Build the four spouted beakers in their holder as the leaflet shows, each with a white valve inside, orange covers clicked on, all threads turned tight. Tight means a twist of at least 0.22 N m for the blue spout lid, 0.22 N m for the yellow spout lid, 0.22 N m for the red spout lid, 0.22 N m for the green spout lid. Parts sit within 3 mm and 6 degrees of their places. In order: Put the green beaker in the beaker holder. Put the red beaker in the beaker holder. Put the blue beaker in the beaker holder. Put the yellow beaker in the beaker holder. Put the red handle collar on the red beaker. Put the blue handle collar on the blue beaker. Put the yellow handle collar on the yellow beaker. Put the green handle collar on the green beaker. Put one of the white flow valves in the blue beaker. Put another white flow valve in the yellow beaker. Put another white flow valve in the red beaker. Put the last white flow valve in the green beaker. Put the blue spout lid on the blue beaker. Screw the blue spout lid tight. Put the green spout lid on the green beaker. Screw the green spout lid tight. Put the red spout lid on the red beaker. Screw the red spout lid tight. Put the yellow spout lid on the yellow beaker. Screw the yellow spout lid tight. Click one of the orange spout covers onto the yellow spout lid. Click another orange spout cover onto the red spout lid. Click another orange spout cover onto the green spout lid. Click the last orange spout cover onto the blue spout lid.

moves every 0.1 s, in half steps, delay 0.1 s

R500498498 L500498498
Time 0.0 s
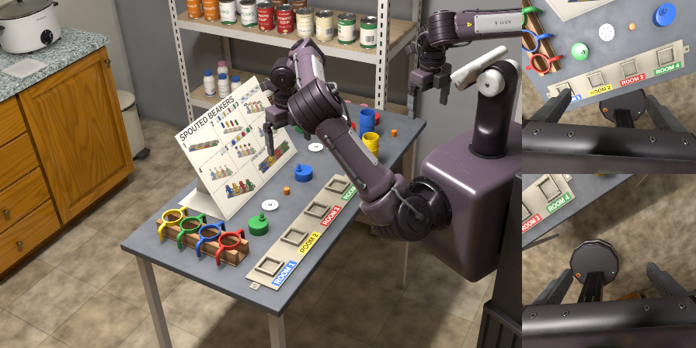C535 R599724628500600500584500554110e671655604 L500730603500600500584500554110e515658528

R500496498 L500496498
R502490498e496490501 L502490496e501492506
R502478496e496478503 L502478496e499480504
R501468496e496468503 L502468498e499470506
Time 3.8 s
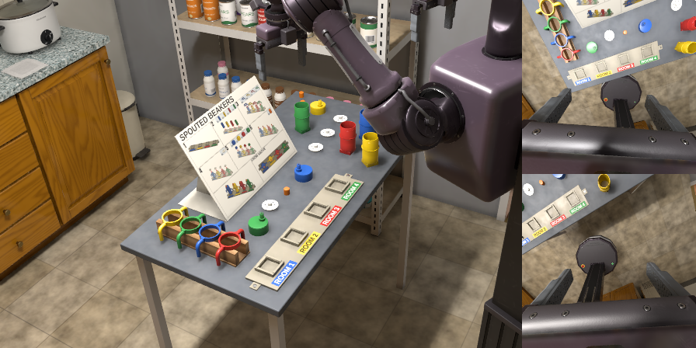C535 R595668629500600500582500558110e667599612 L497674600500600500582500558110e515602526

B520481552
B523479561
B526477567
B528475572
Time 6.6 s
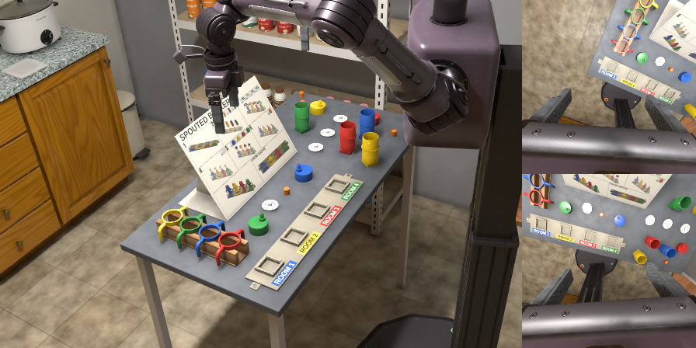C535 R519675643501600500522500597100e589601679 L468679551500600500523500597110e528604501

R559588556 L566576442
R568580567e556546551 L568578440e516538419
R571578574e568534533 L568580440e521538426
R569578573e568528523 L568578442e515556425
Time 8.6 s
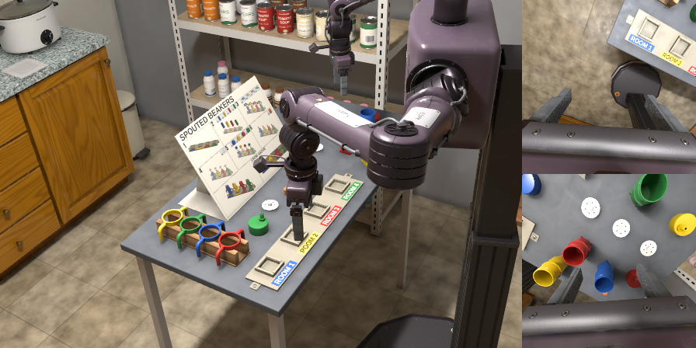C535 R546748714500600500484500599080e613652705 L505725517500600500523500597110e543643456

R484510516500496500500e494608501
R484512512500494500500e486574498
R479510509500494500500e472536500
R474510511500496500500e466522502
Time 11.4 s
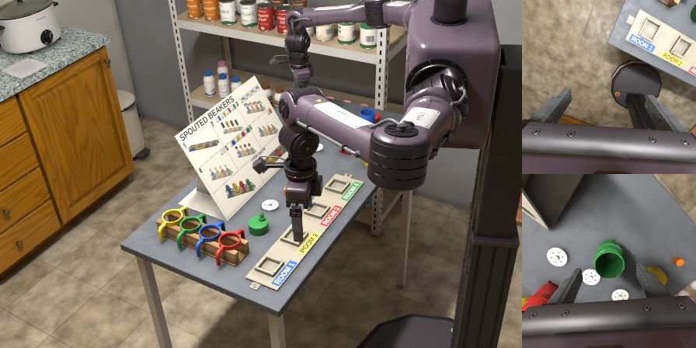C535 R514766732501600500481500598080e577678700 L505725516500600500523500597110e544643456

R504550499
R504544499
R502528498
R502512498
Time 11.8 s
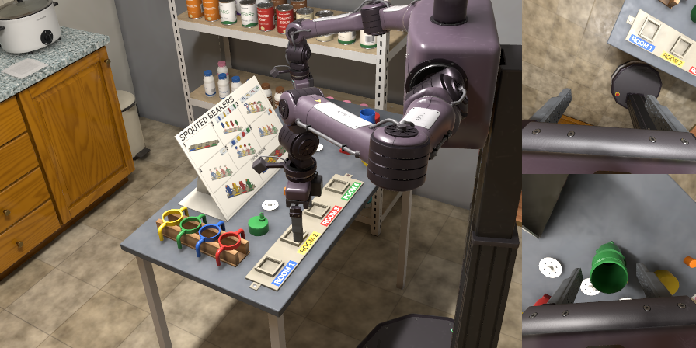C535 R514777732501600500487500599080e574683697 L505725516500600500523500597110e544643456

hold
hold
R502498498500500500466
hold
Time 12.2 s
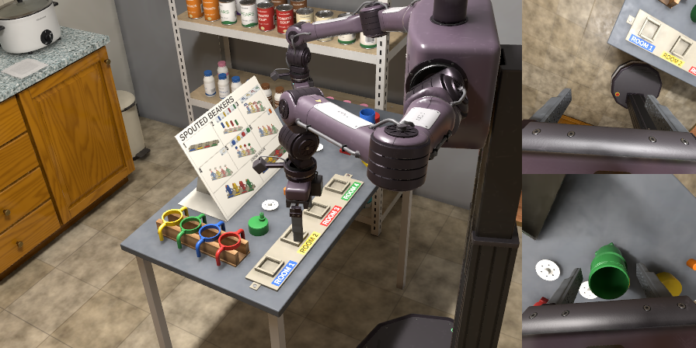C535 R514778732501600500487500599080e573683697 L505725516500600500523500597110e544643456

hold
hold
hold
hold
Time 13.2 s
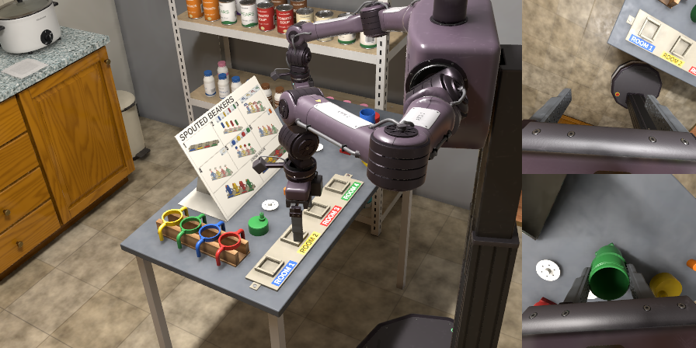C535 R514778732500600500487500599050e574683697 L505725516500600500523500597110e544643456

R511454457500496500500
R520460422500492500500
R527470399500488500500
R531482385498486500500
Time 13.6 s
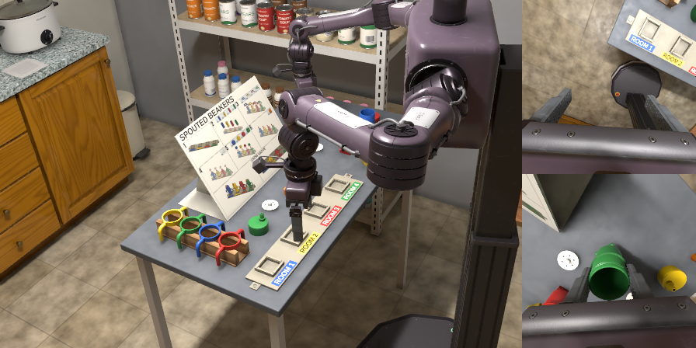C535 R517769721500600501483499599050e583679702 L505725517500600500523500597110e544643456

R531490381498486500500
R529494381498484500500
R529496381498482500500e510498501
R529496381500482500500
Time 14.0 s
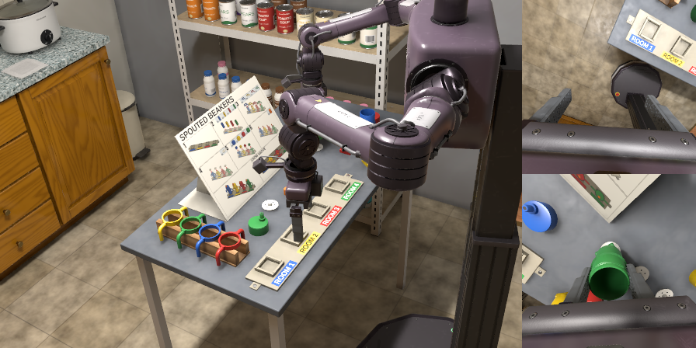C535 R524767692500600500470500595050e593677704 L505725516500600500523500597110e543643456

R529496381500482500500
R531496381498482500500e478506495
R531494381498482500500e466494498
R529494383500484500500e448494493
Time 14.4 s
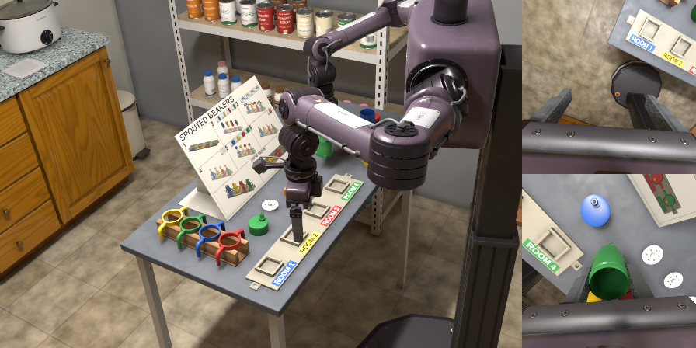C535 R530766666500600500457500590050e590678703 L505725516500600500523500597110e543643456

R529498385500486500500e437496488
R528500391498486500500e430496481
R523506414498490500500e436496480
R517514444500494500500e452502482
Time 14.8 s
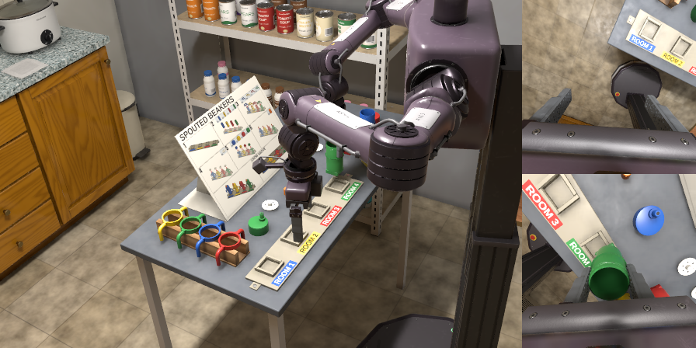C535 R536767643500600500449500586050e576677700 L505725516500600500523500597110e543643456

R509512473e473502489
hold
hold
hold
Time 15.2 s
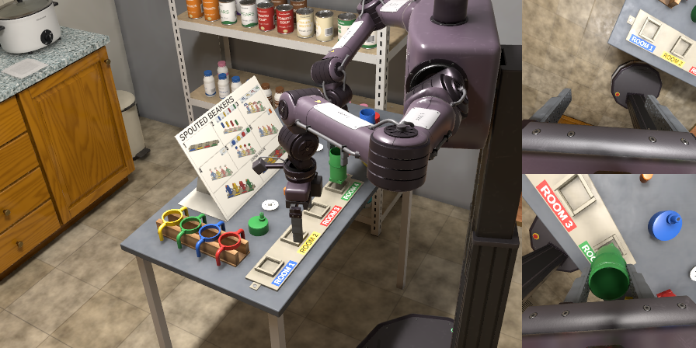C535 R537769639500600500448500585050e573677699 L505725516500600500523500597110e543643456

hold
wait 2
R504498502
hold
hold
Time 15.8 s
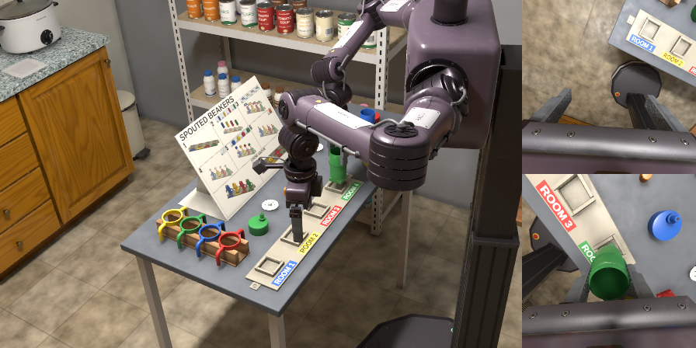C535 R537768639500600500448500585050e574677699 L505725516500600500523500597110e544643456

hold
R500514502
R498528504500502500500
R498530502
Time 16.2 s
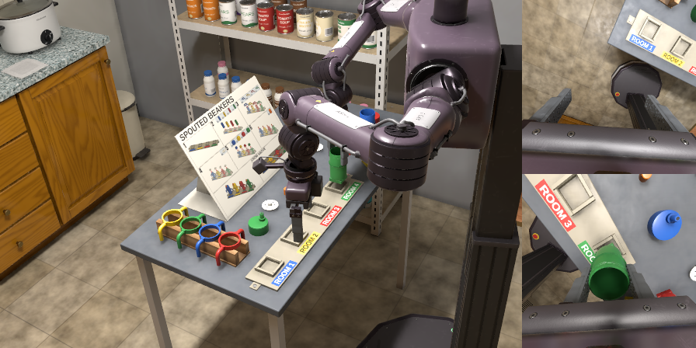C535 R537771640500600500448500585050e573678699 L505725516500600500523500597110e544643456

R500524500
R502520500
R504516501
R502508500
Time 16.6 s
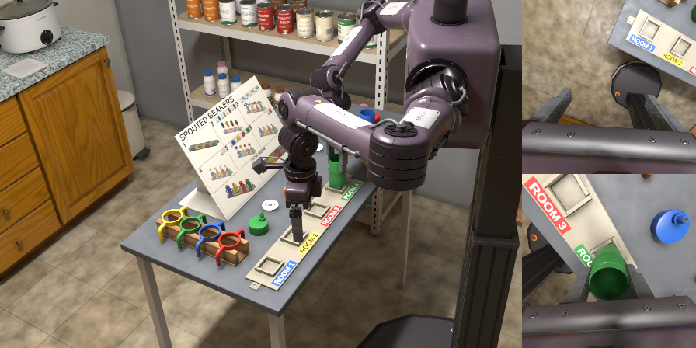C535 R536776640500600500449500586050e573680698 L505725516500600500523500597110e544643456

R502502500500500500504
hold
hold
hold
hold
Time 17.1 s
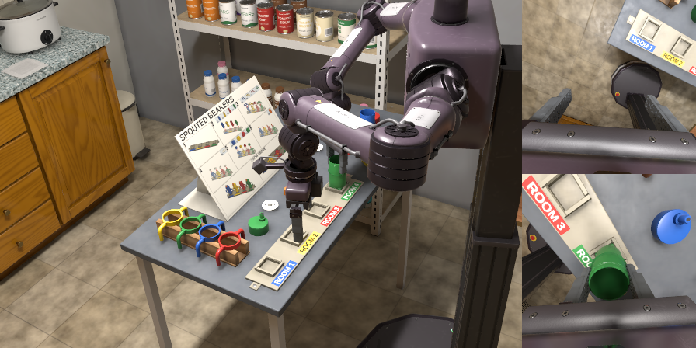C535 R536777640500600500449500586050e573680698 L505725516500600500523500597110e543643456

hold
hold
R504504501500500500516
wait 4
R502498500
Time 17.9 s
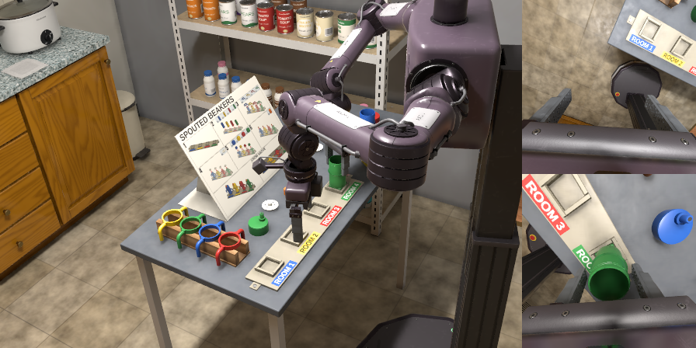C535 R536777640500600500449500586066e573681698 L505725516500600500523500597110e543643456

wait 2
R502478500
R502454502500500500514
R501426504e500460514
R506410515500502500500e504434519
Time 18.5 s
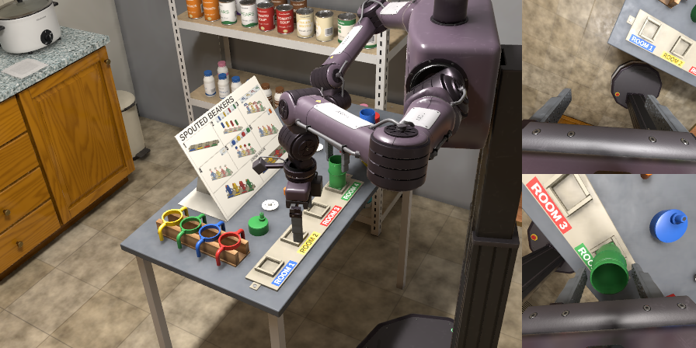C535 R536770640500600500449500586066e573676699 L505725516500600500523500597110e544643456

R518430553500506500500e543432528
R529466590500512500500e591454534
R534492611498516500500e612472526
R536506615498516500500
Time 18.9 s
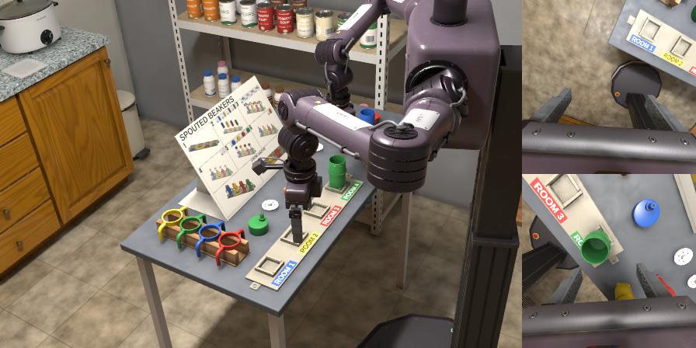C535 R540758654500600500454500589080e591665706 L505725516500600500523500597110e544643456

R534512613500516500500
R534512611502518500500
R531512607502518500500
R530516601502514500500
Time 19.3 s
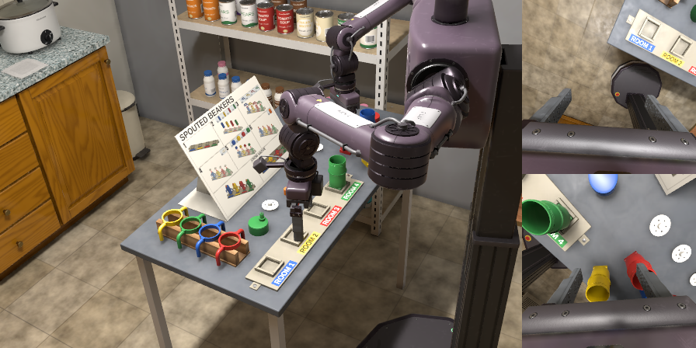C535 R547761679500600500467500594080e611661706 L505725516500600500523500597110e543643456

R523520573500510500500
R516522546500506500500
R507514521
hold
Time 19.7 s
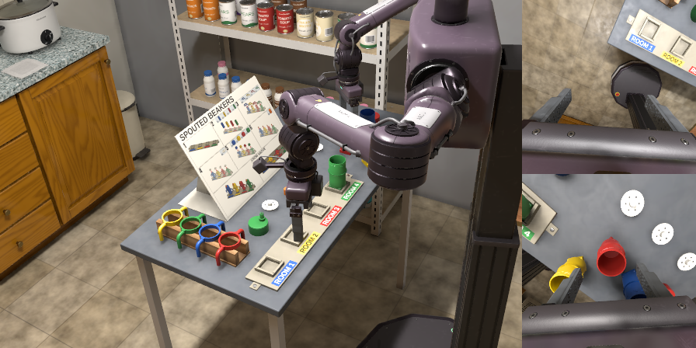C535 R552765693500600499473501596080e615660705 L505725516500600500523500597110e543643456

hold
hold
R502498498
hold
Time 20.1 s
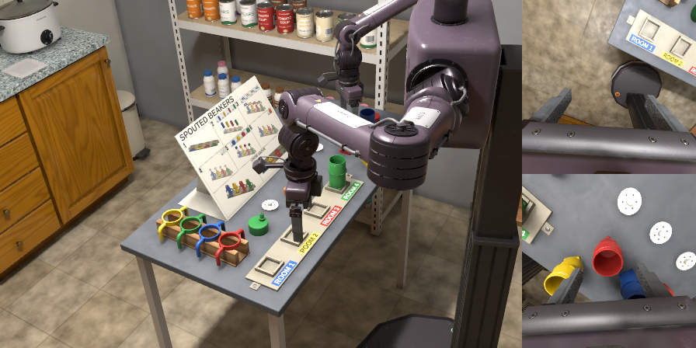C535 R551765693500600500473500596080e615660705 L505725516500600500523500597110e543643456

R502498498
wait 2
R499512496500490500500
R495526493500482500500
R497542496500488500500
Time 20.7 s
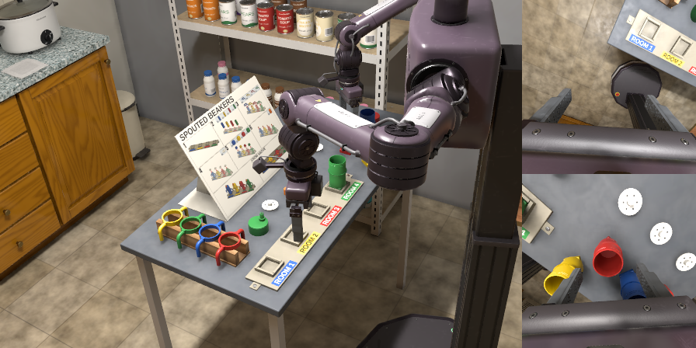C535 R551767693500600500468500595080e613661706 L505725516500600500523500597110e543643456

R498552498
R502546498
R502530498
R504512499
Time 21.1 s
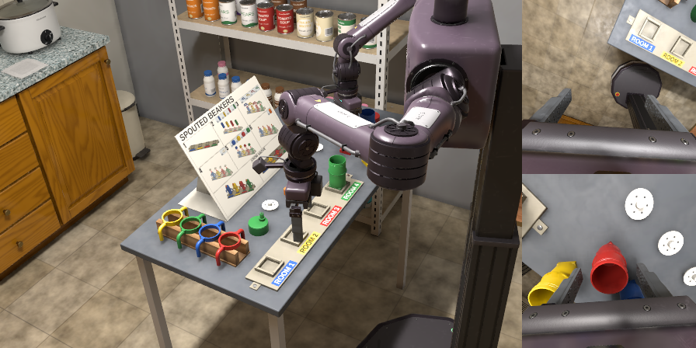C535 R550776693500600500465500594080e609663706 L505725516500600500523500597110e543643456

R504502499
hold
R502498500500500500466
hold
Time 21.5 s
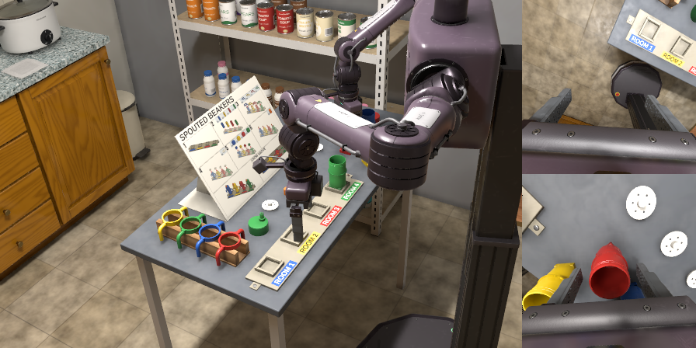C535 R551778693500600500465500594080e609664706 L505725516500600500523500597110e543643456

hold
hold
hold
hold
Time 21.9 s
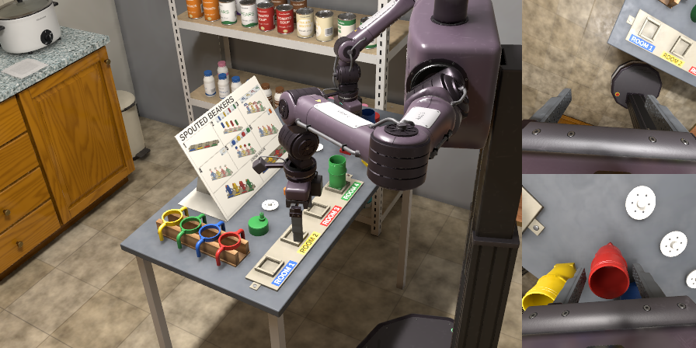C535 R551778693500600500465500594055e609664706 L505725516500600500523500597110e543643456

hold
hold
R502498498502500500493
R502498498502500500504
R502500498500500500500
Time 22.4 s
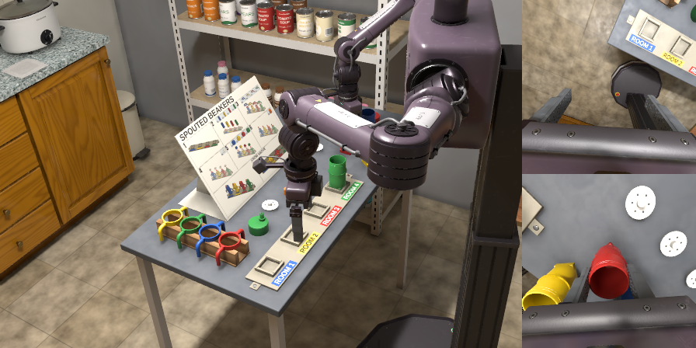C535 R551778693500600500465500594051e609664706 L505725516500600500523500597110e543643456

hold
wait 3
R500476498
R501448496
R496416487
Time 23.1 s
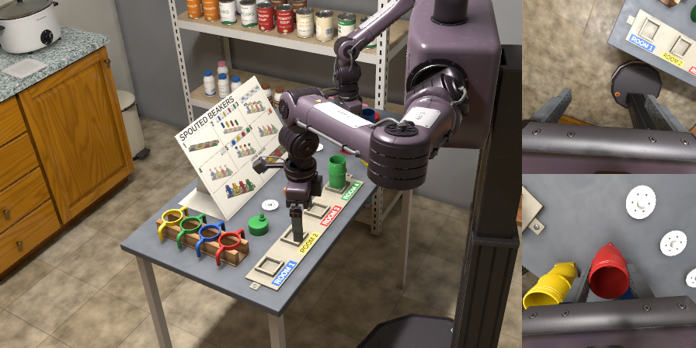C535 R550775693500600500465500594051e611662706 L505725516500600500523500597110e543643456

R492396471
R481398445
R470412420
R460436400500498500500
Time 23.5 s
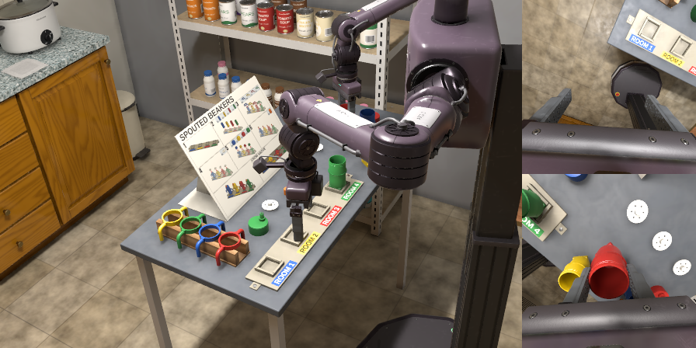C535 R547754684500600500465500594051e611660706 L505725516500600500523500597110e543643456

R455460390
R454478383e381504499
R455486379e365488487
R457486380500498500500e358468472 Le498498502
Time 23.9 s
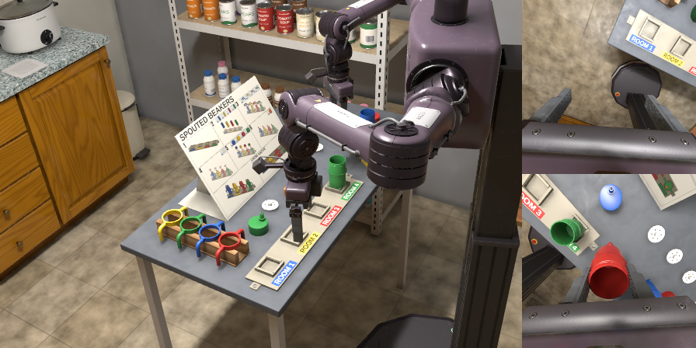C535 R539747663500600500464500593051e595662706 L505725516500600500523500597110e543643456

R459488380e355450451
R456492382498500500500e361438434
R456498384e373448419
R458518388e386484411
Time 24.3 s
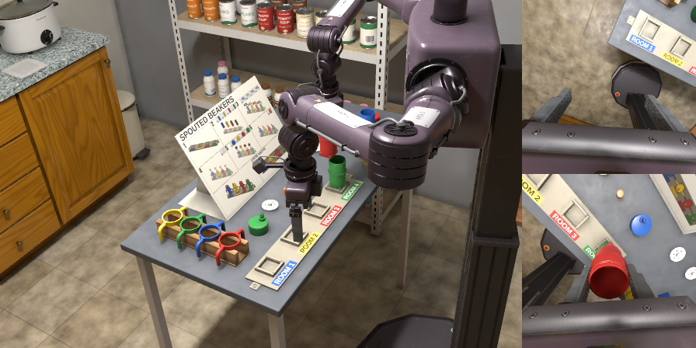C535 R528745637500600500463500593051e563652696 L505725516500600500523500597110e543643456

R461542394e401520409
R472574420e425546422
R482592447498498502500e452568446 Le496496503
R493584475e478568469
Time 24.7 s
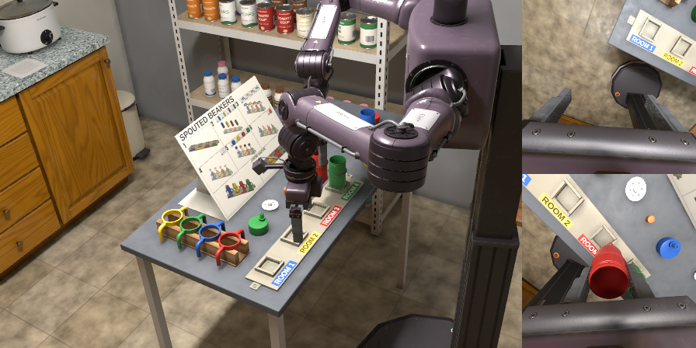C535 R520754615501600501463500593051e542654677 L504725516500600500523500597110e544643456

R501560494e492546485
R504530502
R504508502
hold
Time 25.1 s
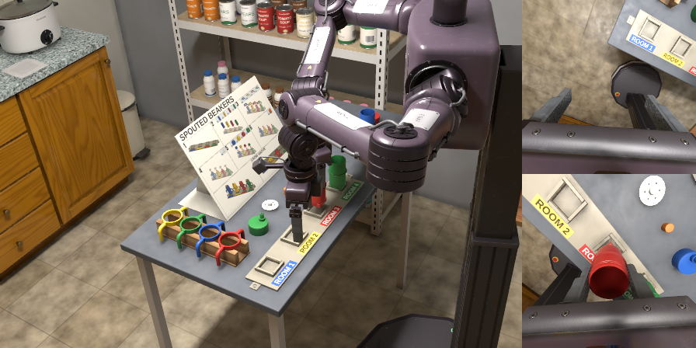C535 R518768611500600500463500593051e539664673 L505725516500600500523500597110e544644456

hold
hold
hold
hold
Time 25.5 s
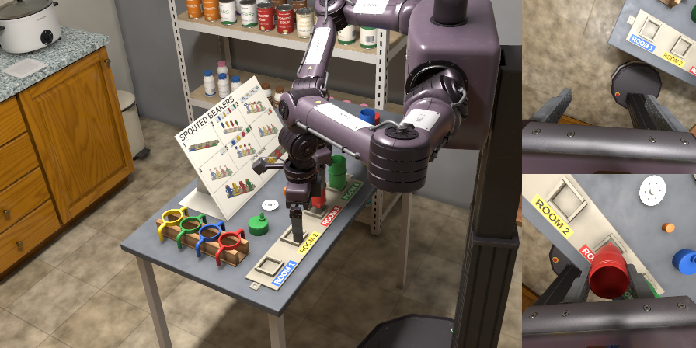C535 R518768611500600500463500593051e539664673 L505725516500600500523500597110e544644456

R503500504
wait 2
R502498500
hold
R502506502
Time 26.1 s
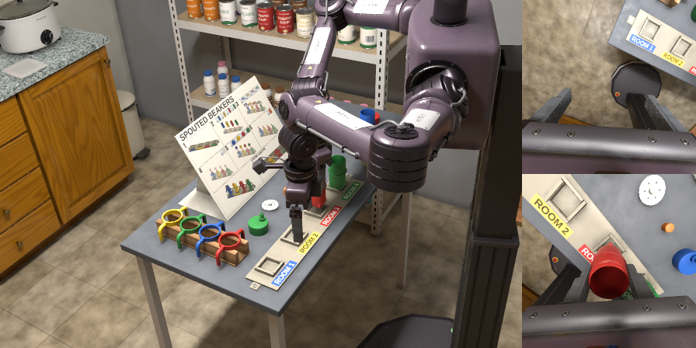C535 R518768611500600500463500593051e539664673 L505725516500600500523500597110e544644456

R502520502502498502500
R502528502
R502526500
R502522500
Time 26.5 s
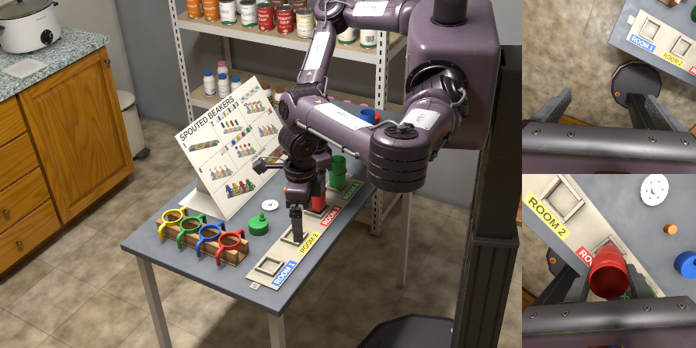C535 R518773611499600501462499592051e538667672 L505725516500600500523500597110e544644456

R502518502
R502512502
R502506502
hold
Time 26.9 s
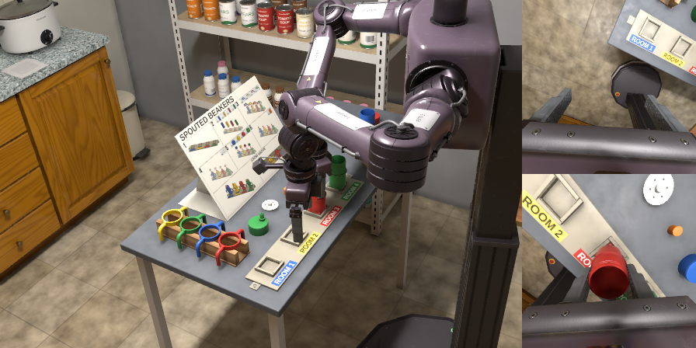C535 R518776611500600500462500592051e538669672 L505725516500600500523500597110e544644456

hold
R502500502500500500515
hold
hold
hold
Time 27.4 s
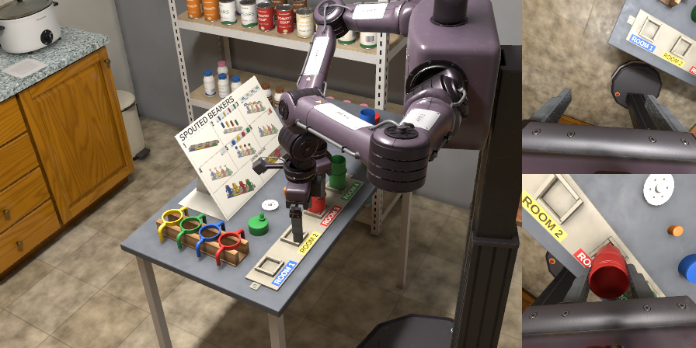C535 R518776612500600500462500592062e538669672 L505725516500600500523500597110e544644456

R504500501
hold
hold
hold
R502476502
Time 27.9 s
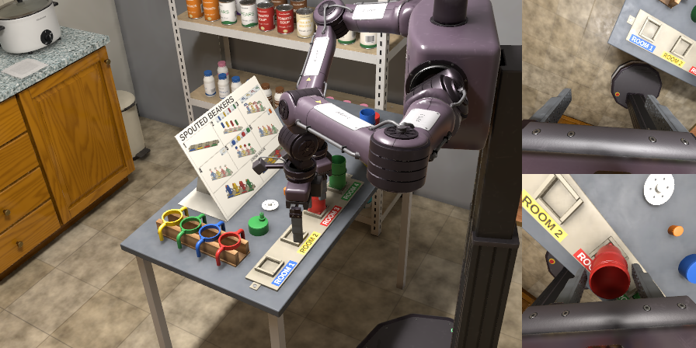C535 R518776611500600500462500592066e538669672 L505725516500600500523500597110e544644456

R502450502500500500514
R503420504e504448515
R508402517
R517424559
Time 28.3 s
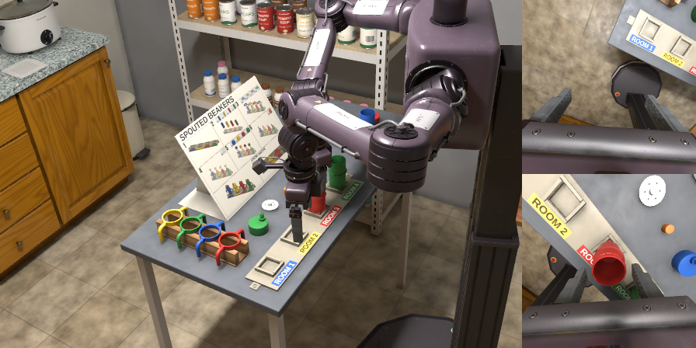C535 R518763612499600500462499592068e540659676 L504725516500600500523500597110e544643456

R528462598
R533488621
R535502625e595488577
R535506621
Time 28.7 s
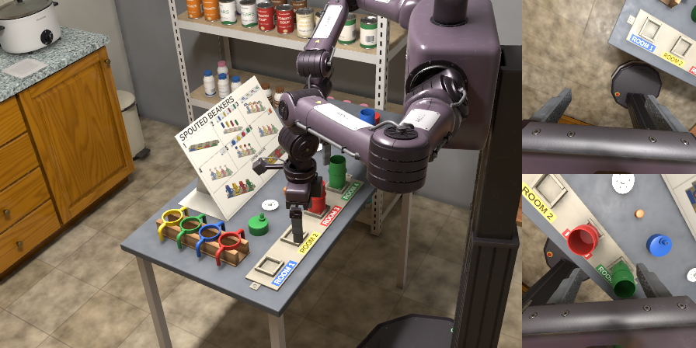C535 R524756633500600500462500592080e559655694 L505725516500600500523500597110e543643456

R538506616
R546506615
R552508613
R556508612
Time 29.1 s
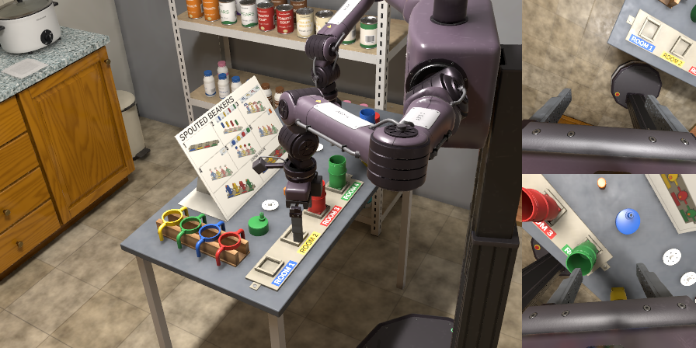C535 R532757659500600500462500592080e585656705 L505725516500600500523500597110e544643456

R561508608
R570508604
R574506600
R579506597
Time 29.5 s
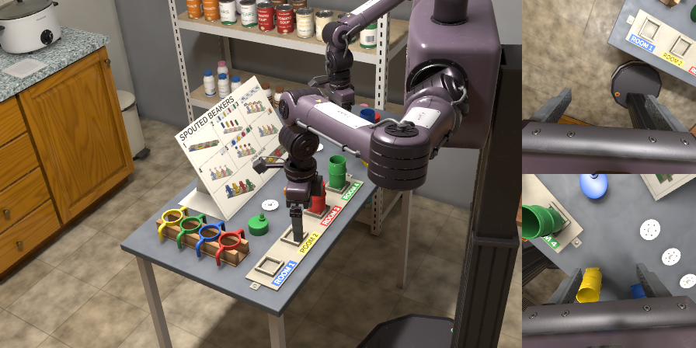C535 R546759683500600500462500592080e613660706 L505725516500600500523500597110e543643456

R581508593
R580508589500500498500
R574510584e564512474
R556516564e543508481
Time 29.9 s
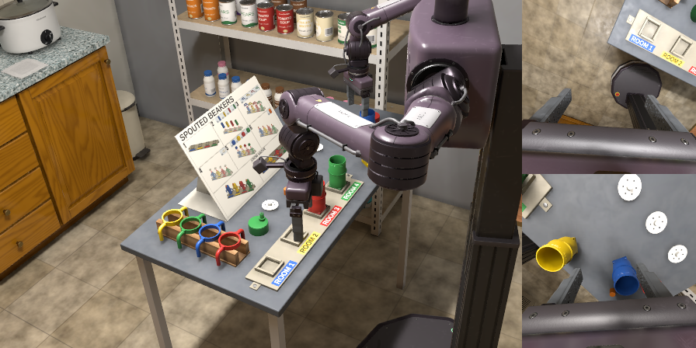C535 R564761703500600500462501592080e632663700 L505725516500600500523500597110e543643456

R535520539e519506490
R518514518e504498499
Re498498502
hold
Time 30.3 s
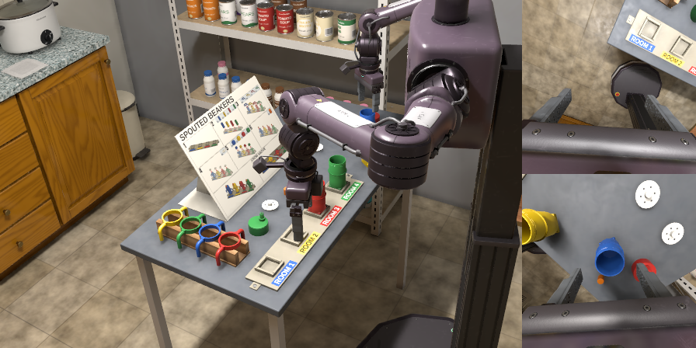C535 R570765712500600500462500592080e635663698 L505725516500600500523500597110e543643456

hold
hold
hold
R501498496
R501498494
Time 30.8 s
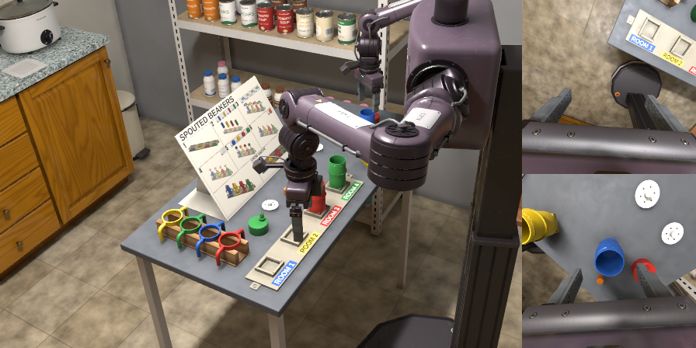C535 R570765711500600500462500592080e635664698 L505725516500600500523500597110e543644456

R501498496
hold
hold
R500514500
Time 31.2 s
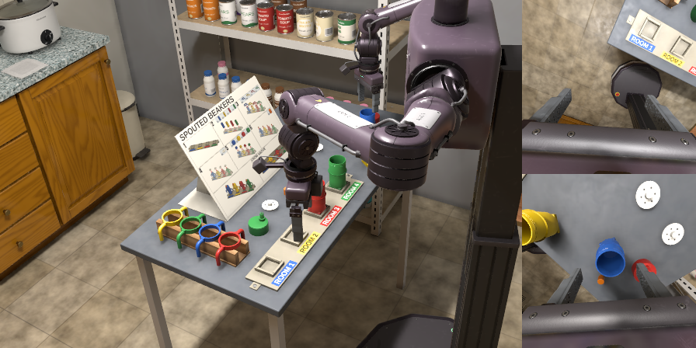C535 R570764711500600500462500592080e635664698 L505725516500600500523500597110e543644456

R500532502
R500546502
R500552500
R502544498e468490514
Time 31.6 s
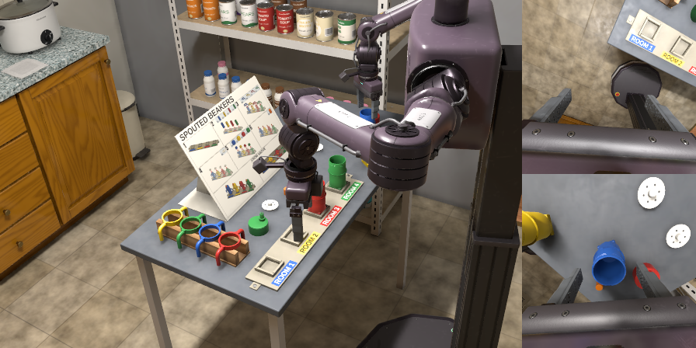C535 R569774711501600500462500592080e630663701 L505725516500600500523500597110e543644456

R504528499e474490511
R502512498
R502502498
hold
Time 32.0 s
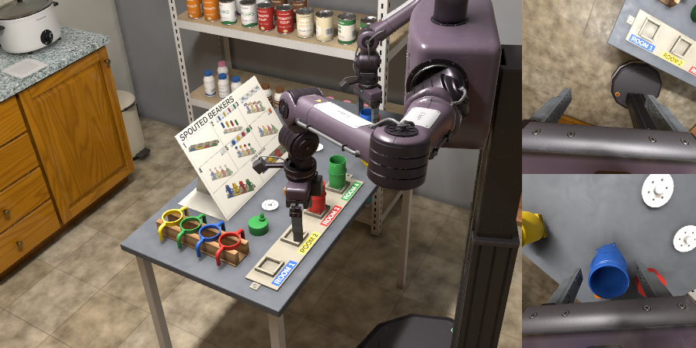C535 R570778711501600500462500592080e626661702 L505725516500600500523500597110e543643456

R502498498500500500466
hold
hold
hold
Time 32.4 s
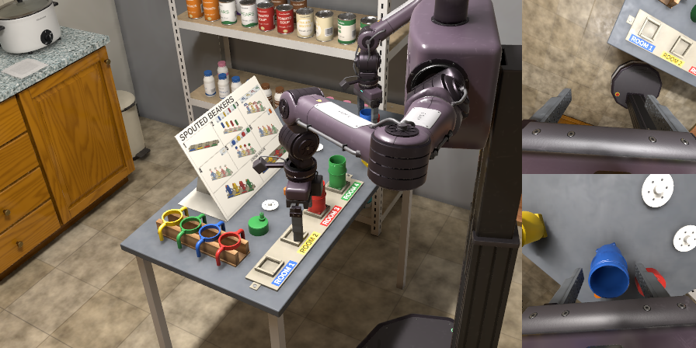C535 R570778711501600500462500592069e626661702 L505725516500600500523500597110e543643456

hold
hold
hold
R502498498500500500494
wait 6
R500476498
